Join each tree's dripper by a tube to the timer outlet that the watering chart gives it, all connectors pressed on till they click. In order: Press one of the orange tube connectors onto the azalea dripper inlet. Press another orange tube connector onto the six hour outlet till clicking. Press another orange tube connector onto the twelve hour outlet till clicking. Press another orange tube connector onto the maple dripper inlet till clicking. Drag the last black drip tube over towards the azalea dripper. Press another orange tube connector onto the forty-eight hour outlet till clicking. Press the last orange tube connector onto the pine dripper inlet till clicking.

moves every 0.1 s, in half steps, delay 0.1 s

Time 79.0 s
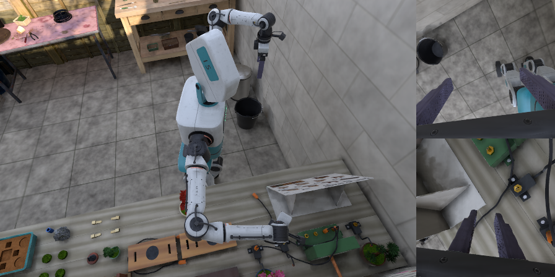C556 R568783318524591533448541425034e477712299 L559710507500600500488500401128e503661554

R454534561532514544500e544494501
R463534562529514547500e559496505 Le502500501
R472534564525512549500e572504507
R482534564524510548500e582510514
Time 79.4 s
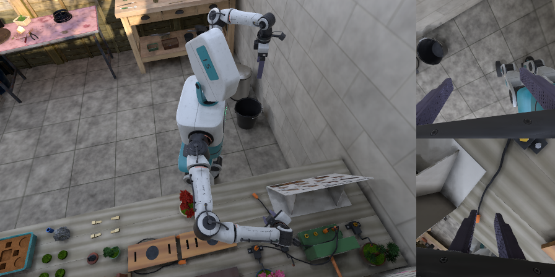C556 R557791332496584555425534443034e487711300 L559710507500600500488500401128e503661554

R487536563521510548500e592516521
R492534557518508546500
R497534553514506541500
R501532548512504534500e562548531
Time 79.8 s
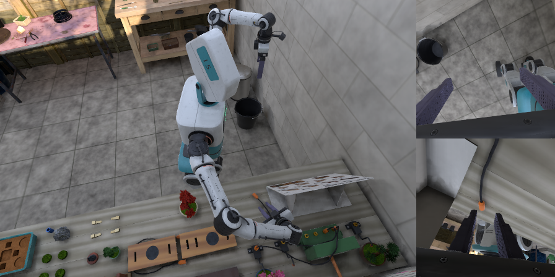C556 R554798345472569567413512451034e505715305 L559710507500600500488500401128e503661554

R504528541506502525500e548538529
R504520528502502514500e528522519
hold
R499502502500500500500
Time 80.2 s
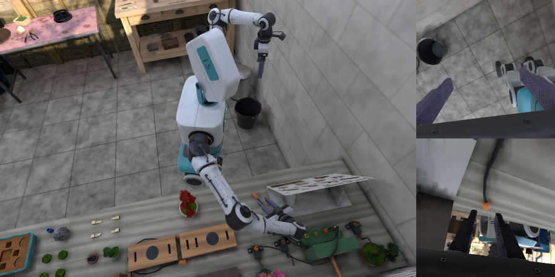C556 R555803353462560570412499453034e517723311 L559710507500600500488500401128e503661554

hold
hold
R494506515500500500504
R484514531e483512492
R478522539
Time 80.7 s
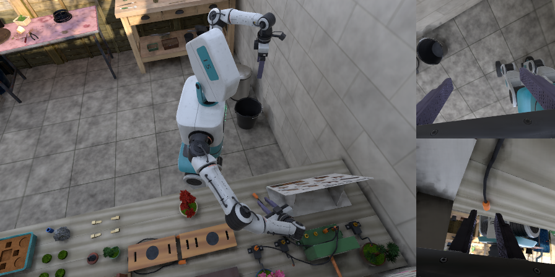C556 R554804354462560570412500453034e516723311 L559710507500600500488500401128e503661554

R478528539
R482532534
R484532528
R490528520
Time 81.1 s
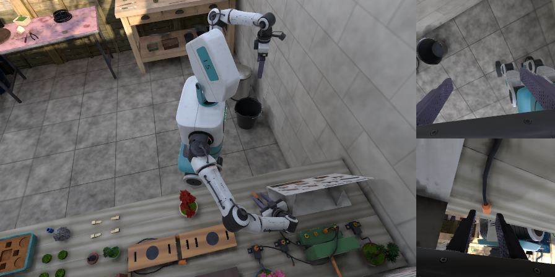C556 R550810362462560570412500453038e514726310 L559710507500600500488500401128e503661554

R494524511500500500462
hold
R502504501
hold
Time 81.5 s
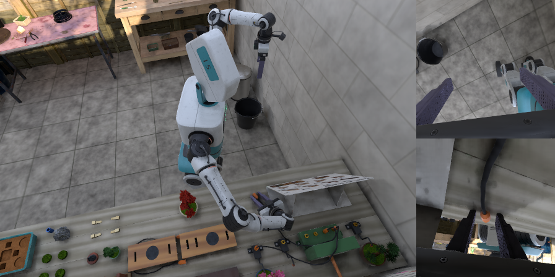C556 R548815365462560570412499453038e514729311 L559710507500600500488500401128e503661554

hold
hold
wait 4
R498498499
R497486498
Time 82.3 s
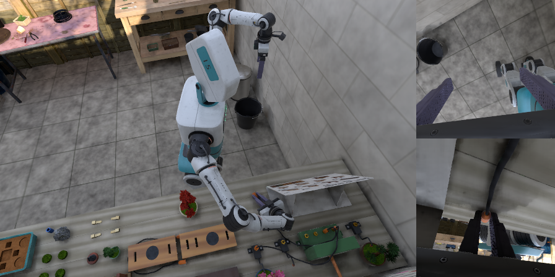C556 R548815365462560570412500453017e514729311 L559710507500600500488500401128e503661554

R496472492500500497500
R491462478498500493500
R485460464494498488500
R481464453486498479500
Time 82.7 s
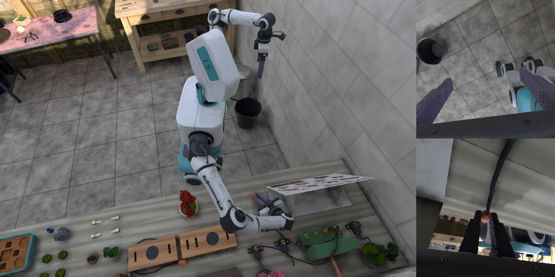C556 R547809363464562570412501453017e510725308 L559710507500600500488500401128e503661554

R481470443480496470500
R481470433475494464500
R484466428472494461500
R499454434469492462500
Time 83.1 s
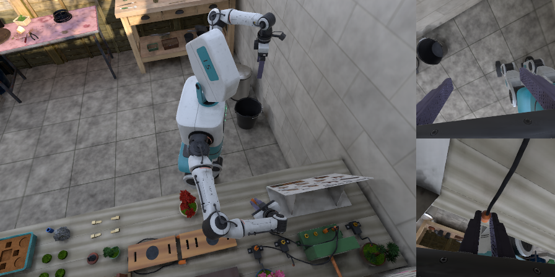C556 R543802351478578559415514450017e492717301 L559710507500600500488500401128e503661554

R513440447466490462500
R527430458463490462500
R537428461463490462500
R542436451464488465500
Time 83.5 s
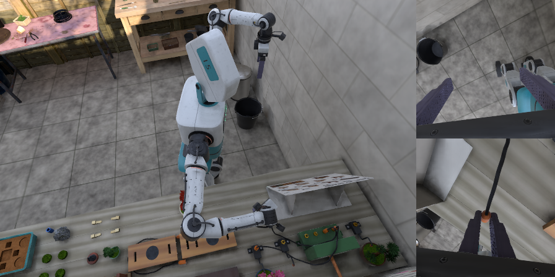C556 R546790338501593536424525439017e472713300 L559710507500600500488500401128e503661554

R544450438464488468500
R547474428463490469500
R550502420460490470500
R552530421456490472500
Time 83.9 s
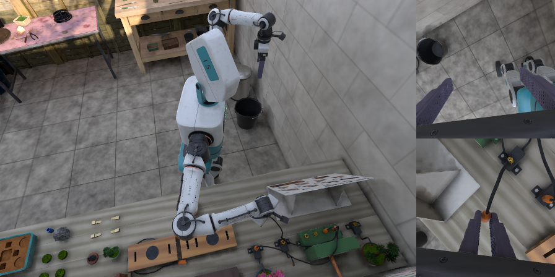C556 R556779326524597511437524426017e467713300 L559710507500600500488500401128e503661554

R550546427453490472500
R546552442456490475500
R541552456461492478500
R537552465469494484500
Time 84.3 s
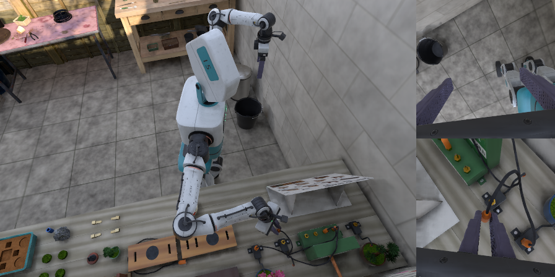C556 R567787310543589483446510416017e467713300 L559710507500600500488500401128e503661554

R532552474478496489500
R526548479488498493500
R518538486
R508520493
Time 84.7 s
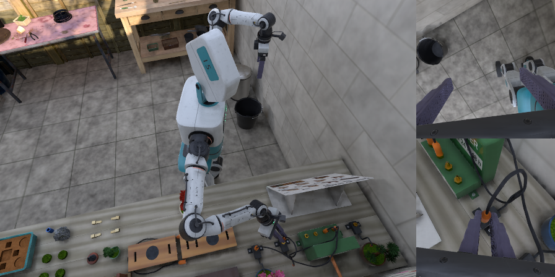C556 R574798304552580470450500414017e474715300 L559710507500600500488500401128e503661554

R501508498
hold
R500500500
R500500500
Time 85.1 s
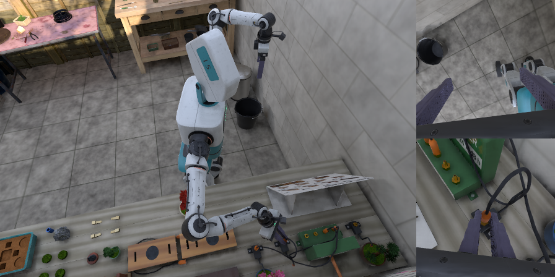C556 R575800303552580470450500414017e476715299 L559710507500600500488500401128e503661554

R500504500500500503500
R500510500499500504500
R502514501
R502516501
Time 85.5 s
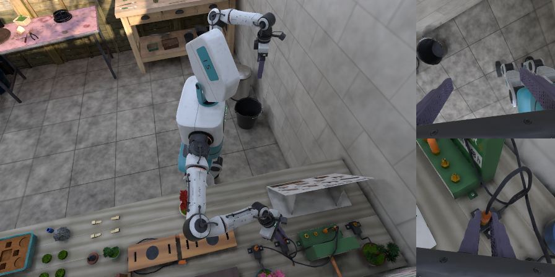C556 R575802303551581469450499414017e477715299 L559710507500600500488500401128e503661554

R500516500
R500516497
R501520498502500501500
R502526497
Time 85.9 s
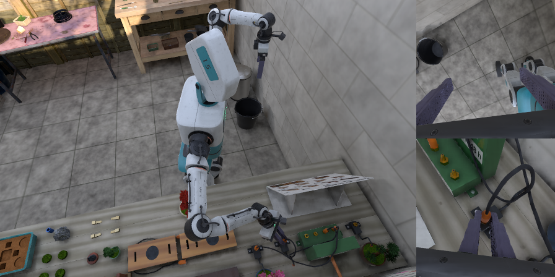C556 R575805303551581469450499414017e479716299 L558710507500600500488500401128e503661554

R504528498502500504500
R505528496
R505524496
R505522496
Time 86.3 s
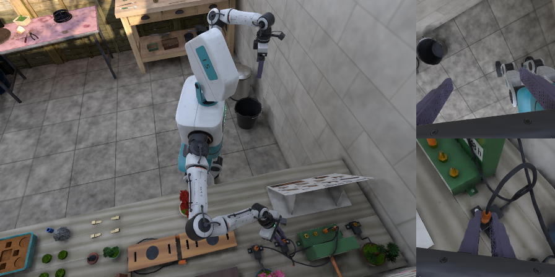C556 R575806303550581469450499414017e480717300 L558710507500600500488500401128e503661554

R502516497
R501510498502498501500
R501504498
R500500500500500500500
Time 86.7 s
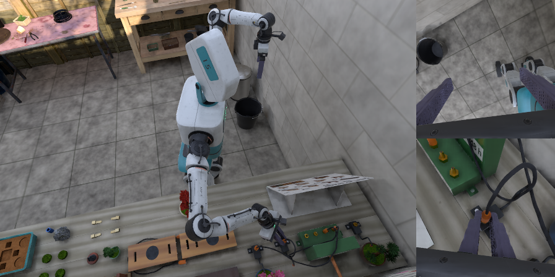C556 R575806303550581470450499413017e479716300 L559710507500600500488500401128e503661554

R500498500
hold
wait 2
R501500498500500497500
R501502498
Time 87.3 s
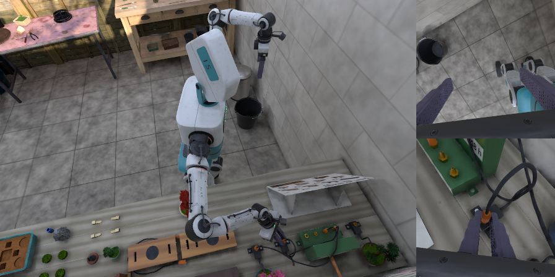C556 R575806303550581470450499413017e479716300 L559710507500600500488500401128e503661554

R502508497
R502514497500500503500
R504520495
R505526494502500504500
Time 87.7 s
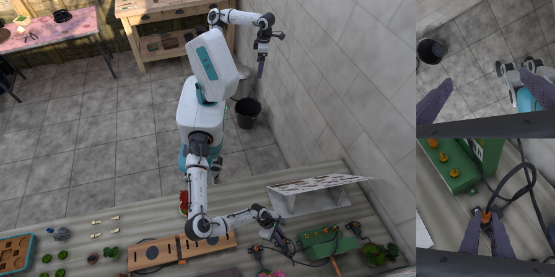C556 R575806303551580470450499413017e479716300 L558710507500600500488500401128e503661554

R505528494
R504526495
R502518497502500501500
R501510496500500500500
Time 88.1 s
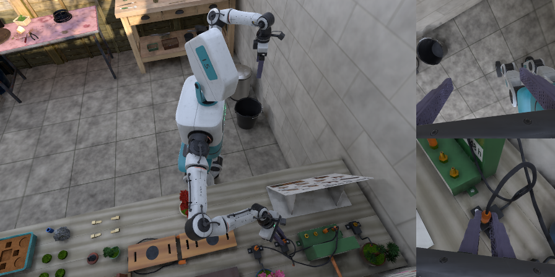C556 R575806303551580470450499413017e480717300 L558710507500600500488500401128e503661554

R500504497
R501500498500500500500
R500500500
hold
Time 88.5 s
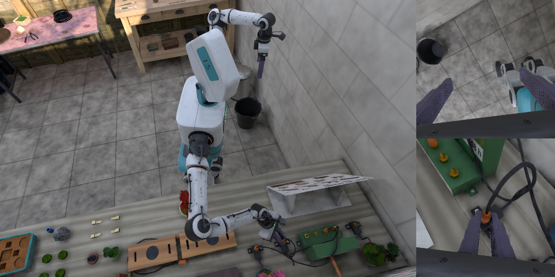C556 R575806303552580470450499413017e479717300 L559710507500600500488500401128e503661554

hold
R500500500500500500518
hold
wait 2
R498500499
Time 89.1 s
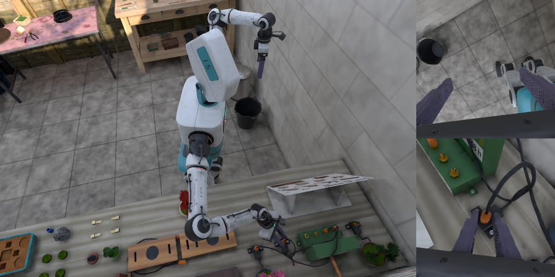C556 R575806303552580470450499413035e479716300 L559710507500600500488500401128e503661554

hold
R494488505
R480468513
R468446519
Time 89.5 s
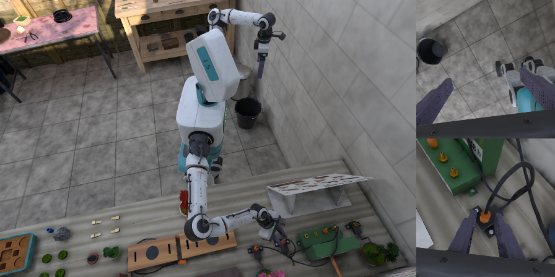C556 R575805303552580470450499413035e478716299 L559710507500600500488500401128e503661554

R462430524499498502500
R463428522500492507500
R470436520501482516500
R476442519502474521500
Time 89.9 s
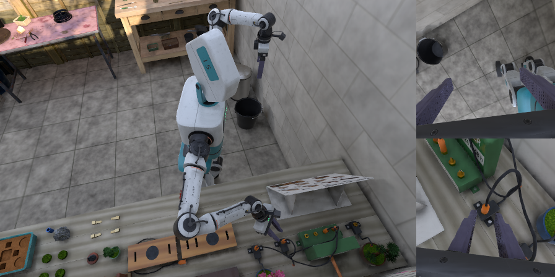C556 R567791308551581470452498412035e467713300 L559710507500600500488500401128e503661554

R478444519502470524500
R480444517502470524500
R482444517503468522500
R485442514504468521500
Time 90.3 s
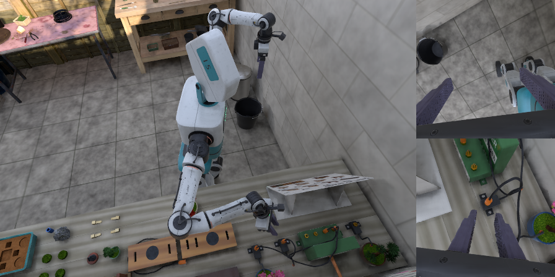C556 R562778312542589481472492404035e462712301 L559710507500600500488500401128e503661554

R488442513506468519500
R489442514506468519500
R490440513506468519500
R493442510507468518500
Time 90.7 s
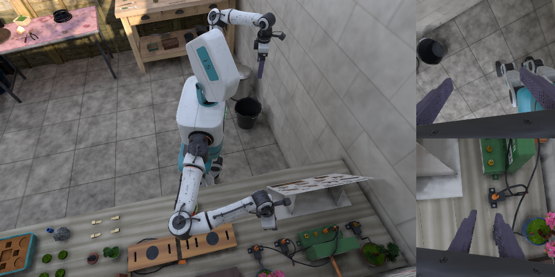C556 R559767314533594492495493400035e465711300 L559710507500600500488500401128e503661554

R496446509508470516500
R497460508506478512500
R498482503504490505500
hold
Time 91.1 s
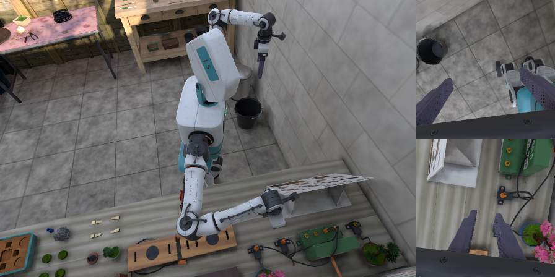C556 R557754317521598504520500402035e473711300 L559710507500600500488500401128e503661554

hold
hold
R500500500 B499500498
B498500492
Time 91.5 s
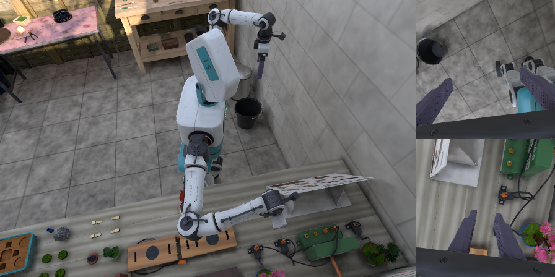C556 R557754317520598505521500402035e473711300 L559710507500600500488500401128e503661554

B496500484
B494500476
B492500467
R498500499 B491500459
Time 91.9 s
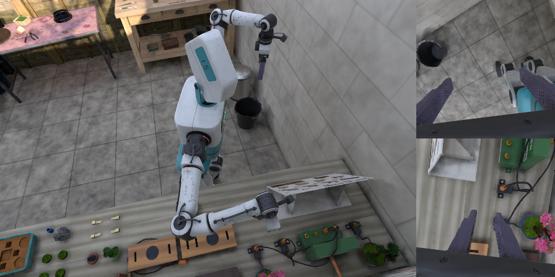C556 R550754313520598504516500401035e465711300 L560710503500600500483500401128e507661553

L501500498 B489501452
B487501446
R498500499 B486501440
B485501434
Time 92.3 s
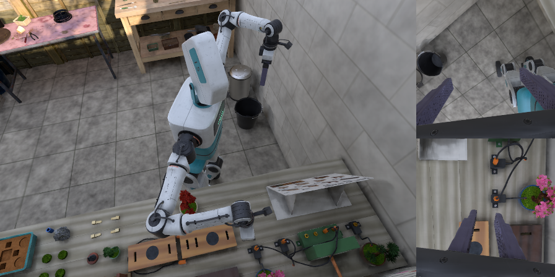C556 R527754304521598501502500400035e441711303 L564710491500600500469500405128e518661547

B484501429
B482501425
L498500499 B482501422
B481501420
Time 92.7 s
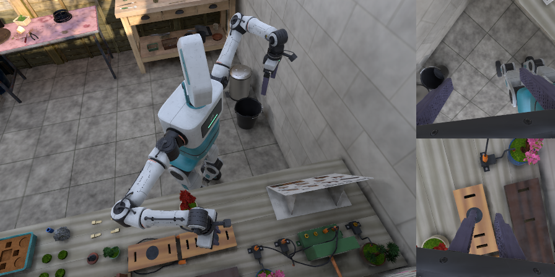C556 R490754297521598496481500402035e406711315 L566710472500600500450500414128e533661537

B481502419
B481502419
B481501419
B482501421
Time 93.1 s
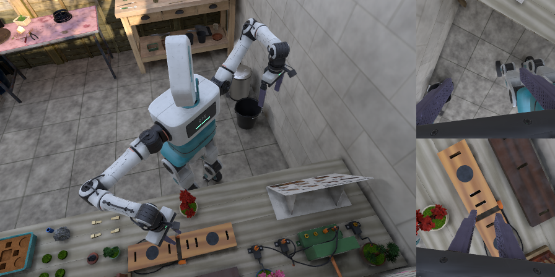C556 R446754300519598491457500410035e369711337 L563710450500600500430500429128e548661521

R498500500 B482501423
L502500500 B483501426
B484501430
B485501435
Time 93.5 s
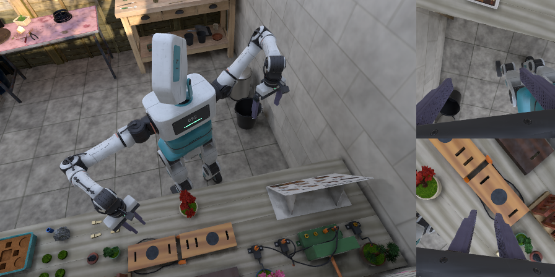C556 R406754311517598487437500422035e340711366 L555710430500600500415500447128e557661502

R502500499 B486501440
B487501446
R502500499 B489501453
L501500502 B491500460
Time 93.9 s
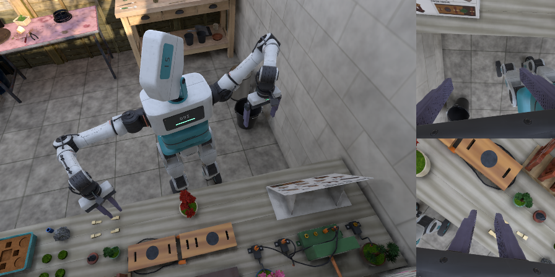C556 R378753327514598484424500435035e323711393 L546710416500600500407500464128e561661487

B493500468
B494500476
R502500499 B496500485
R503500498 L501500502 B498500493
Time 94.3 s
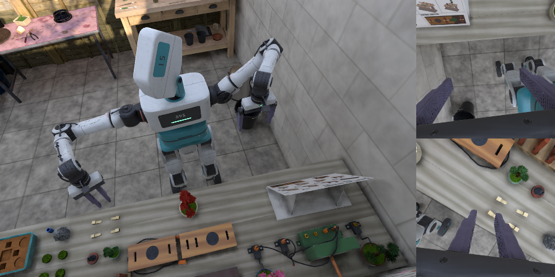C556 R364754338512598483417500444035e316711409 L540710409500600500404500473128e563661478

hold
hold
hold
L500500500
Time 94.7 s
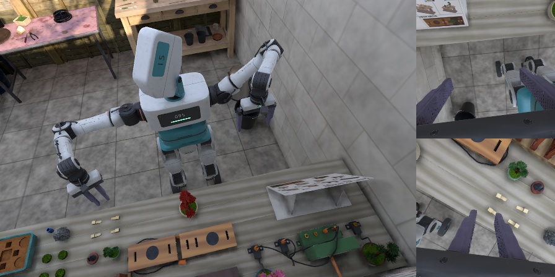C556 R363754339512598483417500445035e316711410 L540710409500600500403500475128e563661478

hold
hold
R514510489499490503500
R529520478501478506496
R540530469502470508500
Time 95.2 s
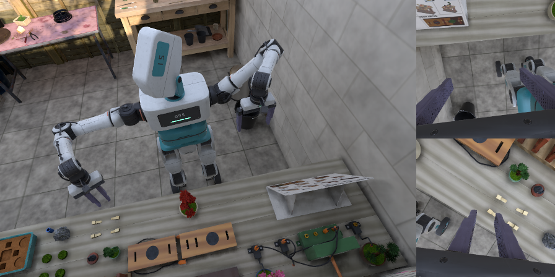C556 R365755338511598483420499440035e316711409 L540710409500600500403500475128e563661478

R545534466502466508495
R547536465501464509500
R547538465501464509500
R546540463501464509500
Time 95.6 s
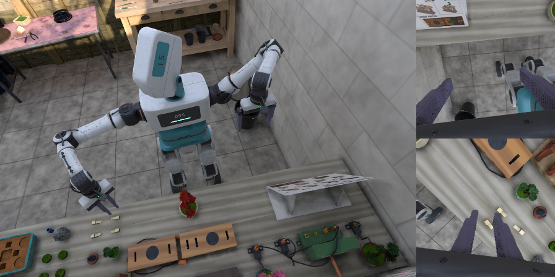C556 R375763330509599488438496421030e322711397 L540710409500600500403500475128e563661478

R545542466501464506496
R543544467501462506500
R541544468501462506500
R541546468501464506500
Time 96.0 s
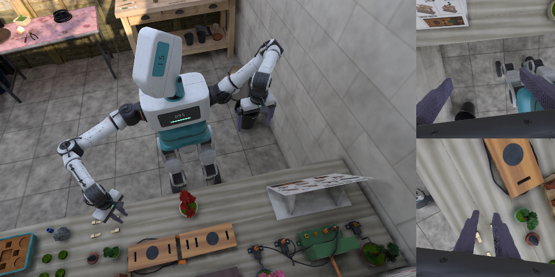C556 R384772323506600492463495407026e330714385 L540710409500600500403500475128e563661478

R538548470503464505500
R536552471503464505500e543508460
R536554474503464505500
R532556476503464505500
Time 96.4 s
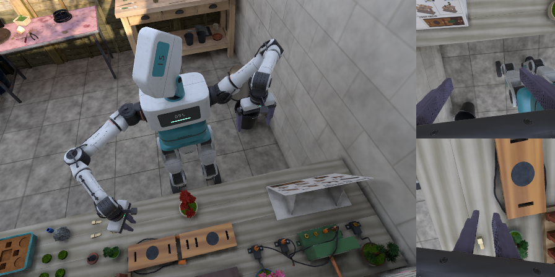C556 R393783317503600497490497401026e339716376 L540710409500600500403500475128e563661478

R529560478503464505500
R524562481502468503500
R520562483501474502500
R514556489501484502500
